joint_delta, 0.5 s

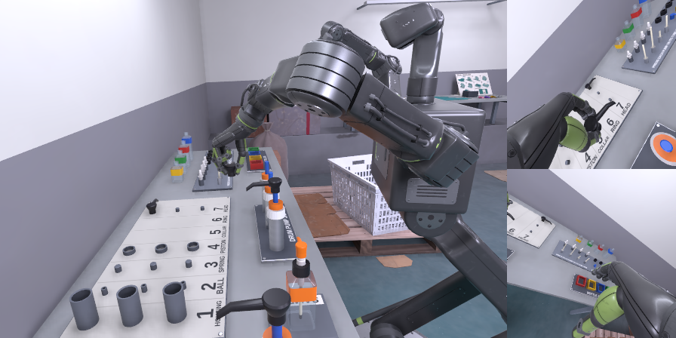R joints 21 118 23 113 117 -84 31, 328 -345 334, 0 0 -100, 100 0 0, 96, tips 15 -12 123, 21 106 124, 4 106 125, -13 107 122, -28 104 102. L joints 126 33 -113 109 82 -62 69, 499 85 158, 1 0 -100, -99 17 -1, 14, tips 15 -32 124, 24 -61 125, 6 -61 125, -10 -42 56, -22 -42 51. Torso joints 340. Base. Camera 281 833 413, 20 -93 -31, -98 -19 -4

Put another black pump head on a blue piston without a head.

L599596541677570436535486t502484495i498509497m499508496r500500500l500500500 B500500500
